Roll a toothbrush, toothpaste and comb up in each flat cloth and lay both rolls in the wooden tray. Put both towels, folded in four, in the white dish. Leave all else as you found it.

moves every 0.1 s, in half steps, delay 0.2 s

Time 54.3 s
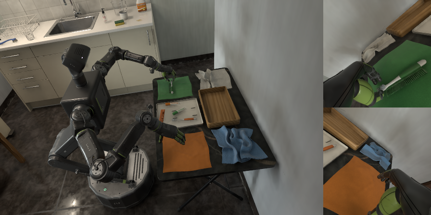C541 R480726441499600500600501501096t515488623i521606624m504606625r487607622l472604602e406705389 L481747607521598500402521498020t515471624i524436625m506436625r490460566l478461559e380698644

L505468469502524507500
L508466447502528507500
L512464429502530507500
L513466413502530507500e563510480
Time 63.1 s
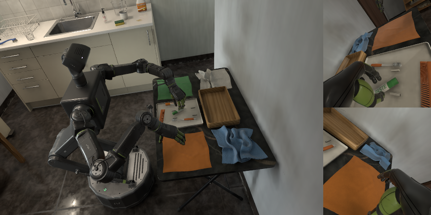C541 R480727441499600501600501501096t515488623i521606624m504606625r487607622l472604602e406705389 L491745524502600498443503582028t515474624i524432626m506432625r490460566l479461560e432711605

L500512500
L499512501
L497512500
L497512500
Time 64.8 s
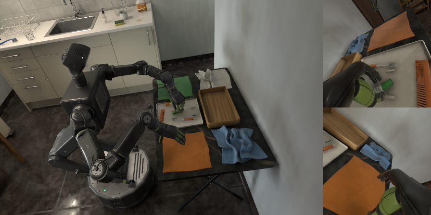C541 R480727441499600501600501501096t515488623i521606624m504606625r487607622l472604602e406705389 L488749522501600498445503584027t515474625i524432626m506432625r490460566l479461560e431714604

L493506499
L497510500
L497514500
L497508500
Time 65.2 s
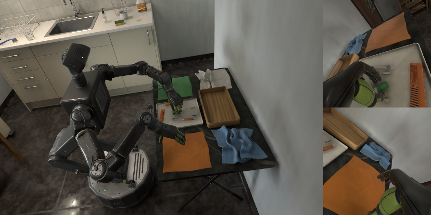C541 R480727441499600501600501501096t515488623i521606624m504606625r487607622l472604602e406705389 L486750520501600499445501584027t515474624i524432626m506432625r490460566l479461560e431715603

hold
hold
Lt500501501
Lt500497501i500506500m500504501
hold
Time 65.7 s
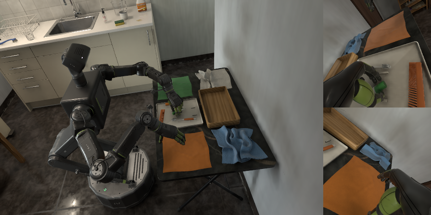C541 R480727441499600501600501501096t515488623i521606624m504606625r487607622l472604602e406705389 L486752520501600499445502584026t515473624i523432626m506432625r490460566l479461560e431715603

Lt500495500i500506500m500505500
Lt500494500i500506500m500506500
Lt500493500i500506500m500506500
Lt500499500i500502500m500506500
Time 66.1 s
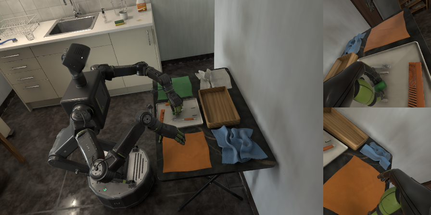C541 R480727441499600501600501501096t515488623i521606624m504606625r487607622l472604602e406705389 L485751520501600499445501584018t515471625i524439626m506437626r490460566l479461560e431715603

L499502501t500494498i500503499m500502499
Lt501489496i499504498m500503497r500500498l500500498
Lt501484495i499506498m500504497r500500497l501500497
Lt501485496i499506498
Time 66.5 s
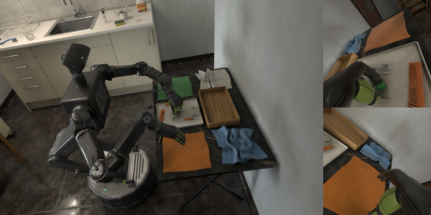C541 R480727441499600501600501501096t515488623i521606624m504606625r487607622l472604602e406705389 L485751520501600499445501584016t515471625i524440626m506439626r490460566l479461559e431715603

Li499507498m500506498r500500497l501499497
Lr500500497
Ll500500498
Lr500500497l500500498
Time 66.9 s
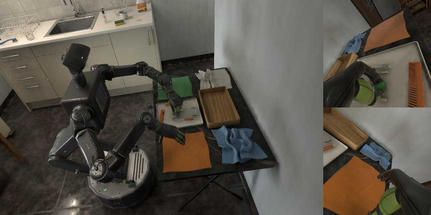C541 R480727441499600501600501501096t515488623i521606624m504606625r487607622l472604602e406705389 L485752520501600499445501584015t515469625i524440626m507439626r490460562l479460555e431715603

hold
Lr500499497l500499498
hold
L499500501
L499494501r500499498l500499498
L499488501
L499482501
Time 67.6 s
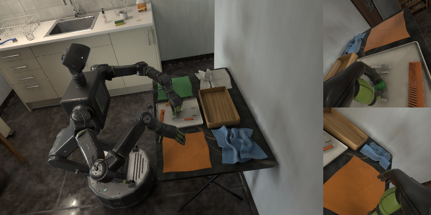C541 R480727441499600501600501501096t515488623i521606624m504606625r487607622l472604602e406705389 L485751520501600499445501584015t515469625i524440626m507439626r490459558l478459552e431715603

L499482501m499506497r499498499
L499482501
L499482501
L499484501
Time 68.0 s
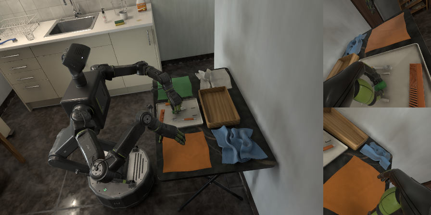C541 R480727441499600501600501501096t515488623i521606624m504606625r487607622l472604602e406705389 L486749520501600499445502584015t515469625i524440626m507439626r490458556l478458551e432714604

L499484501e503486503
L499488501
hold
hold
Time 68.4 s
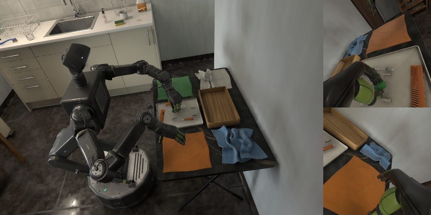C541 R480727441499600501600501501096t515488623i521606624m504606625r487607622l472604602e406705389 L486745520501600499445502584015t515469625i524440626m506439625r490457556l478458551e432711604

L498482511499494499500
L498468520497488497500
L495462526497486497500t502487497
L495468528497486497500
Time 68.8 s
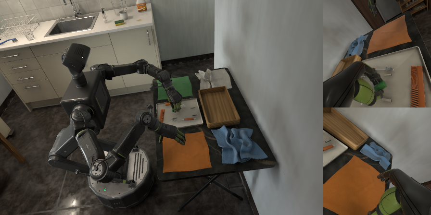C541 R480727441499600501600501501096t515488623i521606624m504606625r487607622l472604602e406705389 L486743522501600498443502582015t515469625i524440626m506439625r490457556l478458551e431710606

L495474534499486499500
L494484538499486499500
L491492544497480494500
L490496551494472492500
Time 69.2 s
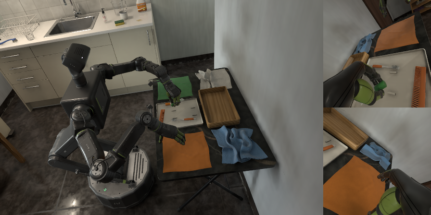C541 R480727441499600501600501501096t515488623i521606624m504606625r487607622l472604602e406705389 L485737528503600497434505575015t515469625i524440626m506439625r490457556l478458551e428708612

L488498563494468489500
L485500571495468490500
L483500580495468490500
L484500584494466489500
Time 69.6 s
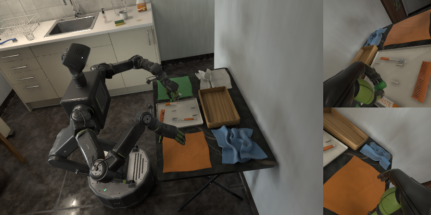C541 R480727441499600501600501501096t515488623i521606624m504606625r487607622l472604602e406705389 L483737540511599494420512559015t515469625i524440626m506439625r490457556l478458551e418709622

L484500587494466489500
L483500585495468490500
L484502581495468490500
L485502577497468489500e439482533
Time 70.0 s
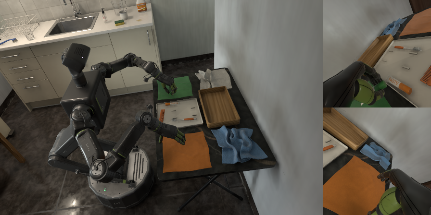C541 R480727441499600501600501501096t515488623i521606624m504606625r487607622l472604602e406705389 L480737559520598494409521537015t516469625i524440626m506439625r490457556l478458551e403708634

L486502567497468489500e448482526
L489502558495470490500
L492506550497478492500
L493512540500488494500
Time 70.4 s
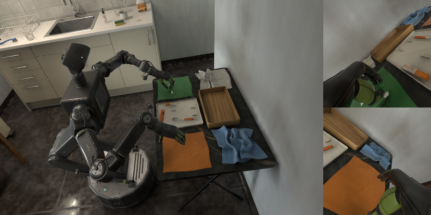C541 R480726441499600501600501501096t515488623i521606624m504606625r487607622l472604602e406705389 L478738574530595496405530513015t516469625i524440626m506439625r490457556l478458551e391705640

L494518536501492496500
L494524533500492494500
L495528528500492494500
L495528523500494494500
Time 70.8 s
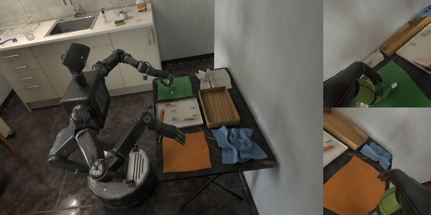C541 R480727441499600501600501501096t515488623i521606624m504606625r487607622l472604602e406705389 L477741584534594499406534503015t516469625i524440626m506439625r490457556l478458551e384703642

L498518514501496496500
Lt502487496i498508497m500505498
hold
hold
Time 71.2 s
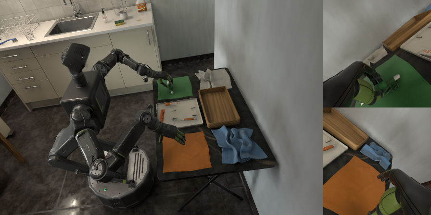C541 R480726441499600501600501501096t515488623i521606624m504606625r487607622l472604602e406705389 L477746588538593500407538499015t516469625i524440626m506439625r490457556l478458551e382703643

hold
hold
L499498499
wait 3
L499502499
